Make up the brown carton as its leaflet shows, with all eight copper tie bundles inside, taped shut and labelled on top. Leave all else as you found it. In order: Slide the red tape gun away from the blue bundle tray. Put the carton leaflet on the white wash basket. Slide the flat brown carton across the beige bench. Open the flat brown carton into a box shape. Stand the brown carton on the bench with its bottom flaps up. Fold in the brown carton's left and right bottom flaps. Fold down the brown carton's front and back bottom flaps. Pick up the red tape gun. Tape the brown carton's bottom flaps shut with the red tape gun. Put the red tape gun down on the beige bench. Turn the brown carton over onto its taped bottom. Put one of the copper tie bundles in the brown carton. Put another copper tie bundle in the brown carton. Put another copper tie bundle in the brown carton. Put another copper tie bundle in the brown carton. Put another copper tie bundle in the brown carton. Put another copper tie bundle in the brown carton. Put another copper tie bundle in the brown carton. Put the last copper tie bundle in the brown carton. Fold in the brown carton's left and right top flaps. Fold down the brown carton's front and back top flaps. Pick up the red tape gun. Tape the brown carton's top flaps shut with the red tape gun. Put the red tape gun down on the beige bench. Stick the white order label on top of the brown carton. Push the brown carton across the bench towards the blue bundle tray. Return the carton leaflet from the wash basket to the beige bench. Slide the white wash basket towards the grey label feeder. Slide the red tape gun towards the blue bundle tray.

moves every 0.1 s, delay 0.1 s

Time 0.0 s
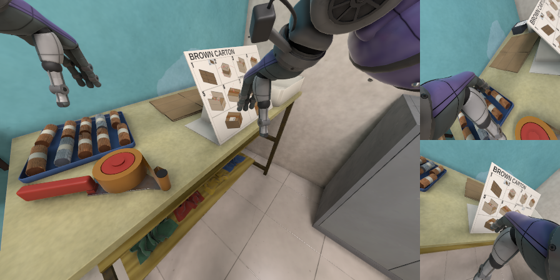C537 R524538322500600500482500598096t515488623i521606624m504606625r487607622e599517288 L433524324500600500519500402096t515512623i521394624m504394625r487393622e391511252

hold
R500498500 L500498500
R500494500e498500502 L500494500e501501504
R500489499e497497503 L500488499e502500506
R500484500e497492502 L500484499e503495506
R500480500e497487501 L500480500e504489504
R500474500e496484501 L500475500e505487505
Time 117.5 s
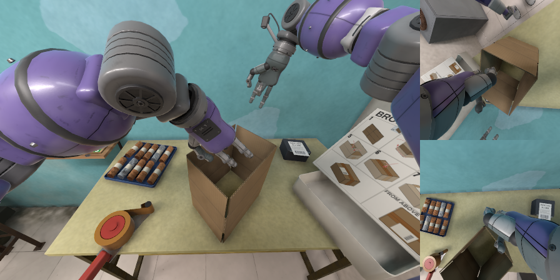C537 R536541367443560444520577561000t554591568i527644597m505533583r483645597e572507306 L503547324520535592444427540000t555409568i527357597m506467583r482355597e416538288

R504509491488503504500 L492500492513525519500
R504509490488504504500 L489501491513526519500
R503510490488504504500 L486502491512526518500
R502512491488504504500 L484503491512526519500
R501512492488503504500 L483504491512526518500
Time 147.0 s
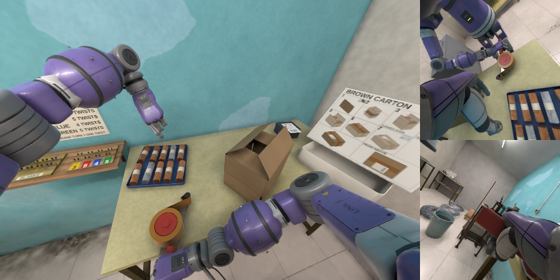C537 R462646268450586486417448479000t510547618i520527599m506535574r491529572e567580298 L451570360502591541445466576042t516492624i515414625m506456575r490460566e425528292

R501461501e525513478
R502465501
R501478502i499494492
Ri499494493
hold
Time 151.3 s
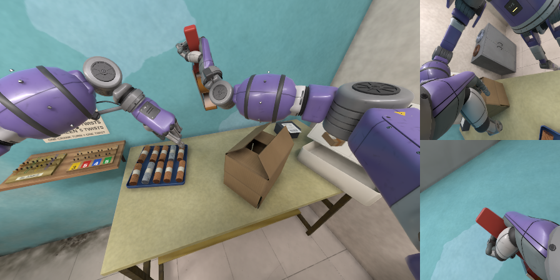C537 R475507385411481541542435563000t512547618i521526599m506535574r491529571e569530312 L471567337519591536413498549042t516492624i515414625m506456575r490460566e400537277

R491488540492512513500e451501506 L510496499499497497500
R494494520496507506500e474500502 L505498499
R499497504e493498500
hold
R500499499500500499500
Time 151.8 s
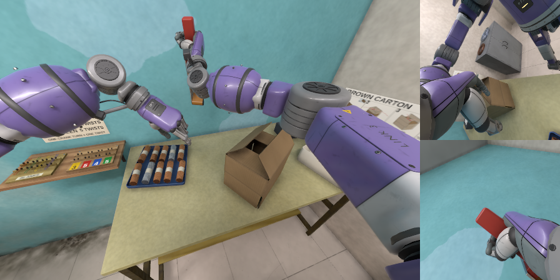C537 R472501402423470557563452561000t512547618i521526599m506535574r491529571e550531315 L475565337521591537411502546042t516492624i515414625m506456575r490460566e401537278

hold
hold
L499501500
hold
hold
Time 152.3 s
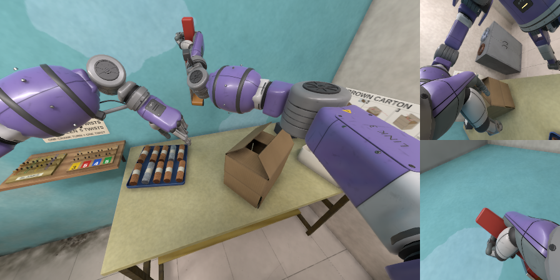C537 R472501402423470557563452561000t512547618i521526599m506535574r491529571e550531315 L475565337521591537411502546042t516492624i515414625m506456575r490460566e401537278

hold
Re501505500
Re500514500
Re500520500
Re498522499
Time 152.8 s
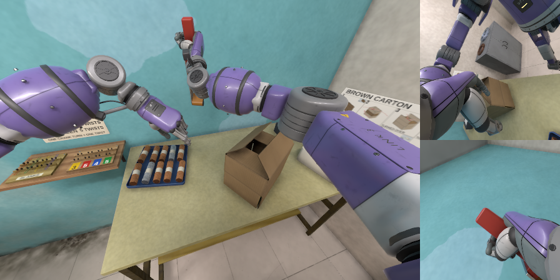C537 R472501402423471557563452561000t512547618i521526599m506535574r491529571e550533315 L475565337521591537411502546042t516492624i515414625m506456575r490460566e401538278

Re497522499 L500500500
Re495522498
Re494522498
Re494519497
hold
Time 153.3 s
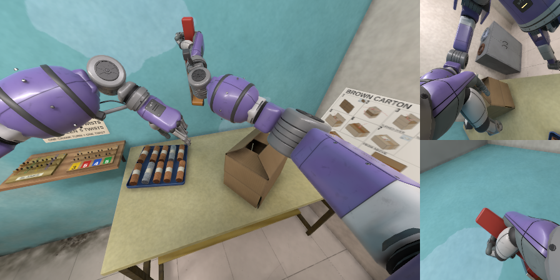C537 R472501402423471557563452561000t512547618i521526599m506535574r491529571e548545314 L475565337521591537411502546042t516492624i515414625m506456575r490460566e401538278

hold
hold
hold
hold
Le498485498
Le496473496
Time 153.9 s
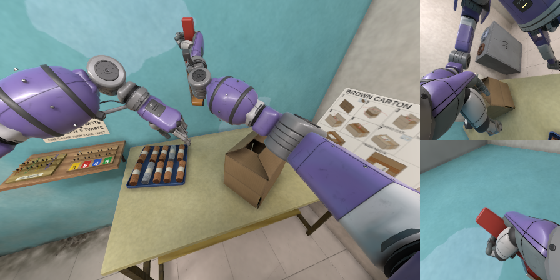C537 R472501402423471557563452561000t512547618i521526599m506535574r491529571e547547314 L475565337521591537411502546042t516492624i515414625m506456575r490460566e401538278

Le497468495
Le499471496
Le501471496
Le503472497
Le504472497
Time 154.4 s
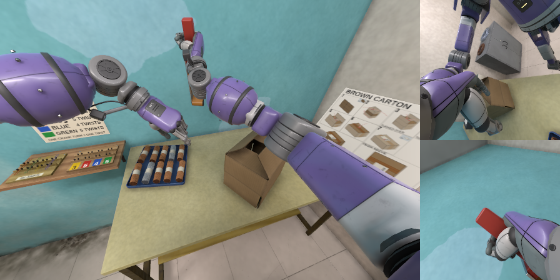C537 R472501402423470557563452561000t512547618i521526599m506535574r491529571e547547314 L475566337521591537411502546042t516492624i515414625m506456575r490460566e400523276

Le506473497
Le508473497
Le510473497
hold
hold
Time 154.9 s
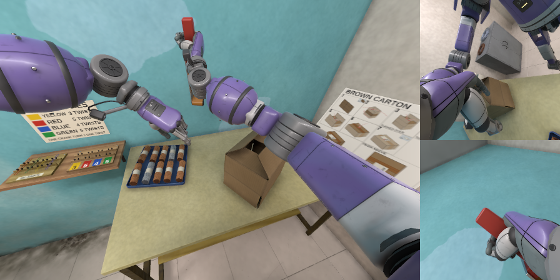C537 R472501402423470557563452561000t512547618i521526599m506535574r491529571e547547314 L475566338521591537411502546042t516492624i515414625m506456575r490460566e404510275

hold
hold
hold
B500500499
B501500493
B503500480
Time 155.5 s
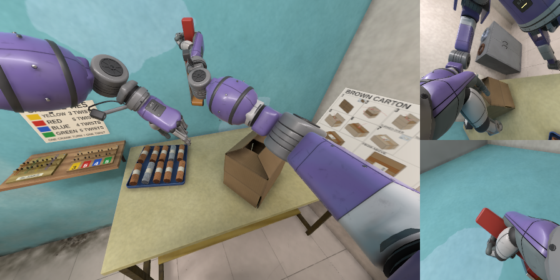C537 R472501402423470557563452561000t512547618i521526599m506535574r491529571e546547314 L475565338521591537411502546042t516492624i515414625m506456575r490460566e404509275

B505501465
B506502451
B508502440
R500499499501500498500 B509502431
B510503425
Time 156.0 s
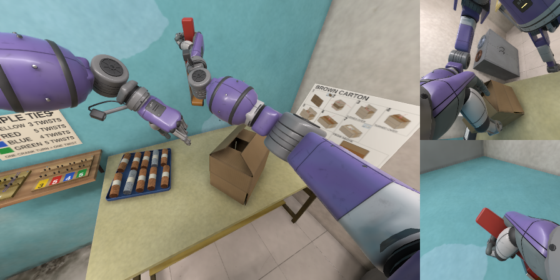C537 R472501402423471557563452561000t512547618i521526599m506535574r491529571e545547315 L475566338521591537411502546042t516492624i515414625m506456575r490460566e403509272

B510503421
B511503421
B511502425
B510502430
B508502440
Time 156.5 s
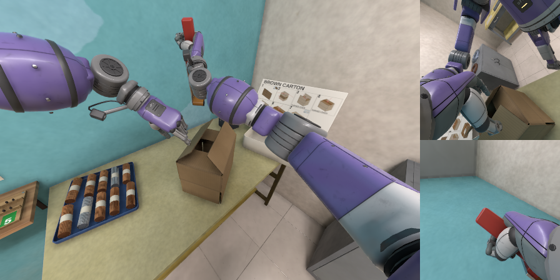C537 R472501402423471557563451561000t512547618i521526599m506535574r491529571e545547315 L475566338521591537411502546042t516492624i515414625m506456575r490460566e403509272

R500499499 B506502450
B504501464
B503501479
hold
hold
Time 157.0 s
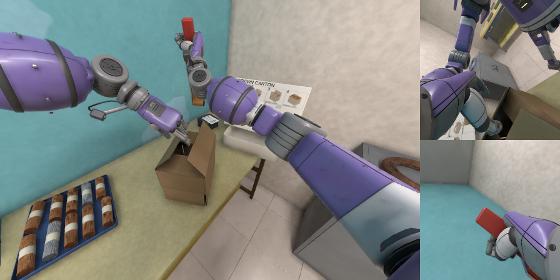C537 R472501402423471556563451561000t512547618i521526599m506535574r491529571e547547314 L475566338521591537411502546042t516492624i515414625m506456575r490460566e404508274

hold
hold
hold
hold
hold
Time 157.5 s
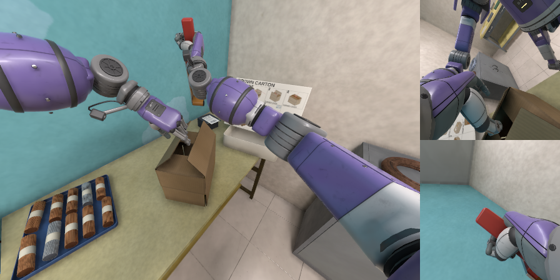C537 R472501402423471557563451561000t512547618i521526599m506535574r491529571e547547314 L475565338521591537411502546042t516492624i515414625m506456575r490460566e404509275

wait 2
R501510504498500500500 L500507499
R502521510495500500500 L500514499e496515503
R503529513493500500500 L500518500e494521504
R503526512493500501500 L500517500e494521503
R503527512493500501500 L500517499e496519503
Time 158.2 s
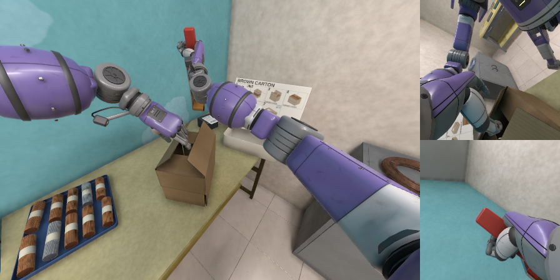C537 R473508405423474558563456564000t512547618i521526599m506535574r491529571e546550314 L475570338521591537411502546042t516492624i515414625m506456575r490460566e403513276

R503525512493500500500 L500516499e496518502
R503527512493501500500 L500517499
R503529513492501500500 L500518499500501500500
R503526512493500501500 L500517499
R503525512493500501500 L500518499t500500501
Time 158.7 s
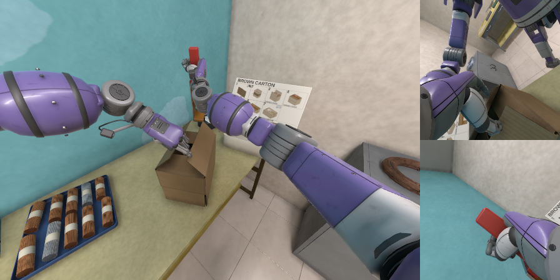C537 R475523411424479562565466568000t512547618i521526599m506535574r491529571e544554313 L475579337521591536411502546042t516492624i515414625m506456575r490460566e401521277

R502527512493500500500 L500519499t500500501
R503527513492501500500 L500519499t500500501
R503527513493501500500 L500519500
R502527513493500501500 L500519499i500500501e502506502
R503527513493500500500 L500521499t502501500
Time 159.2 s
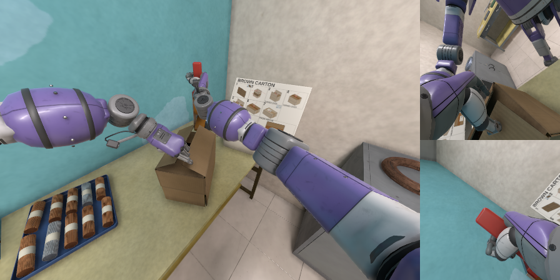C537 R476537418425485564566476572000t512547618i521526599m506535574r491529571e540556312 L475587337522590537412502547042t514492625i515414625m506456575r490460566e401526277

R502524511493500500500 L499520499i501501501
R502522507493501500500 L499520499500500501500t502498500i501505500m500500499r500500499
R499515500495500500500 L499516500t503492500i502511500m500500497r500500497
R498506491e514507500 L499511500t504485499i503517499
R497499484e520509500 L499509500t504488499i502513499m500500497r500500497
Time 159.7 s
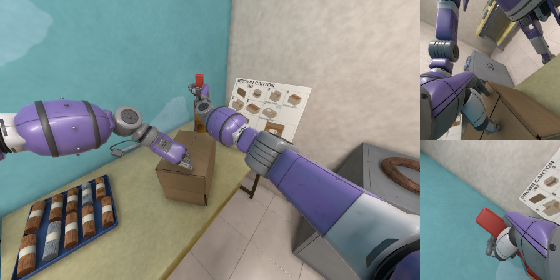C537 R477550422425491565566485574000t512547618i521526599m506535574r491529571e536558311 L475594337522590537412502547040t512491624i514415625m506456573r490460565e401529278

R496498481e521510499 L500509500499501501500t504493500i502507500m500500497r500500497
R495498480499500500500t520519491e519510498 Lt504500500i502503500m500500497r500500497
R495497480498500500500e516508498 Lt504502501i502500501m500500497r500500497
R496497481e514506498 Lt503503501i501499501m501500497r500499498
R497496488i500494492e509502499 Lt503504501i501498501m500500499r500499500
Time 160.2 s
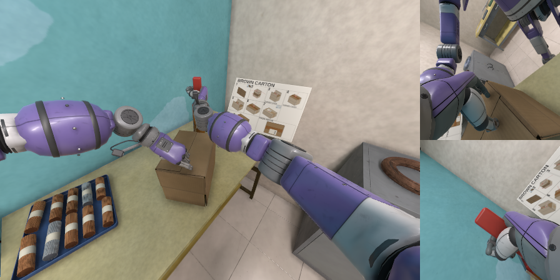C537 R475549412425491565566485574000t512547618i521526599m506535575r491529572e545563310 L475594337522590538412501547032t512485624i514419625m506456568r490460560e401529278

Ri500494491e504500501 Lt503505500i501497500m500500501r500499501
Ri500493490 Lt504506501m500500503r500500502
Lm500500503r500500503
Li502497500m500500503
Lt504507500i502496500r500500502
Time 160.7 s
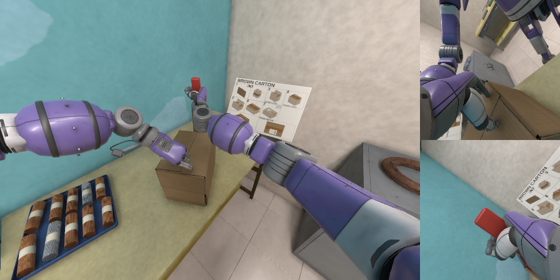C537 R475549409425491565566485574000t513547618i521526598m506536575r491529572e547564310 L475594337522590537412501547032t511485624i513419625m506456569r490459561e401529278

R500499500
R499499496497501500500 Lm500500501r500501501
R498500491496501500500
R497500488496500500500 Lm500500501r500500501
R497501487496500500500
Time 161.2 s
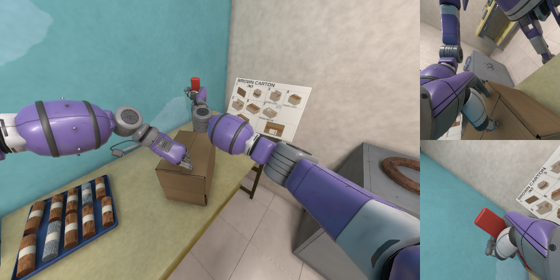C537 R474548408425491566566486574000t513548618i522525597m506536575r491529572e548565309 L475594337522590538412501547033t512485623i514418625m506456572r490460564e401529278

R497500489496500500500
R497500491495500500500t520518491
R498500494
hold
hold
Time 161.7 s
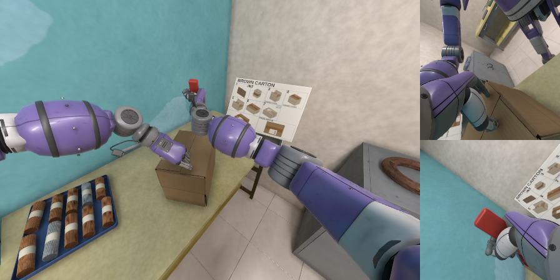C537 R473549402425493565566488575000t513548618i522524597m506536575r491530572e551566309 L475594337522590537412501547033t512485623i514418625m506456572r490459565e401529278

R499499500
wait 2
R499493499
R499487499496501501500
R499483498
R499484499e501488504
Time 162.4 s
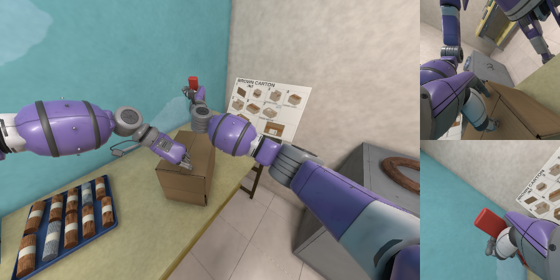C537 R473545401425493565566488574000t513548618i522524596m506536575r491530572e551565309 L475594337522590538412501547033t512485623i514418625m506456572r490459565e401529278

R499482499e501487505
R499482499e501488504
R499485498497501500500e501490504
R499484497498501500500e501491503
R499485495499501500500e501493502
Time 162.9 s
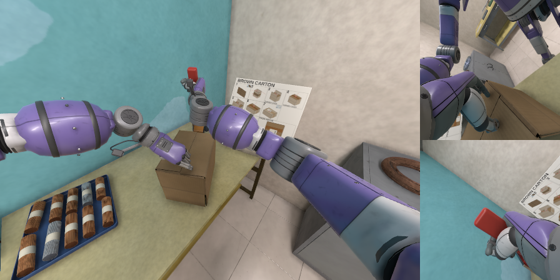C537 R473537401425492565566486574000t513548618i522524596m506536575r491530573e552561311 L475594337522590537412501547034t512487623i514418625m506456572r490459565e401529278

R498487494500500500500e501495501
R499492496500500500500e501497501
R500497500t519518491e500498501
Rt520518491i499495492e500498501
Ri500494491
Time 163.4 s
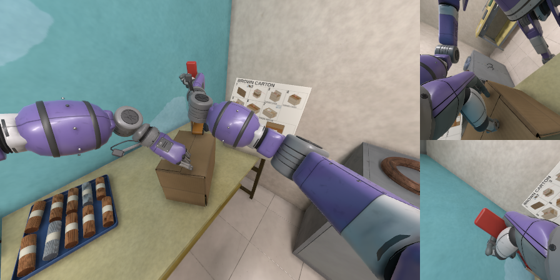C537 R473533399425491565566486574000t513549618i522524596m506536575r491529571e552560311 L475594337522590538412501547034t512487623i514418625m506456572r490459565e401530279

hold
Ri500494490
Ri500494490
R499499501
hold
R500499501501500499500
R500500501
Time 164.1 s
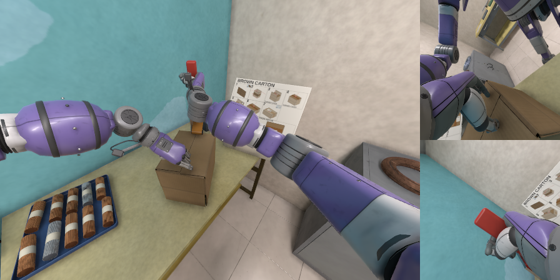C537 R473533399425491565566486574000t515548618i523524595m506536575r491529571e552560311 L475594337522590538412501547034t512487623i514418625m506456572r490459565e401529278

hold
R500501501
R500502501
R500503501
R500504501
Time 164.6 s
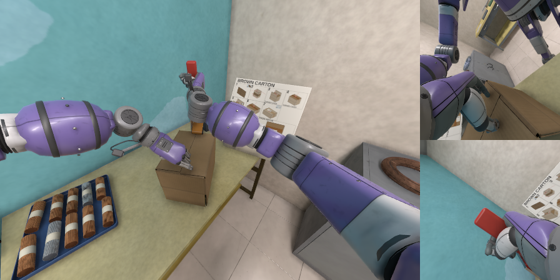C537 R473533399425491565566485574000t515548618i523524595m506536575r491529571e552560311 L475594337522590538412501547034t512487623i514418625m506456572r490459565e401529278

R500504501
R500504501
R499504498 L499508500
R498504493
R497504489
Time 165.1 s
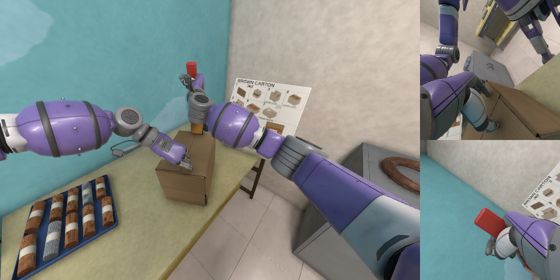C537 R473534399425491565566485574000t515548618i523524595m506536575r491529571e552561311 L475594337522590538412501547034t512487623i514418625m506456572r490459565e401530279

R496504488
R496503487t520518490i500494490
R496503487i501494490
R497503487
R497503487t519518491i501494489
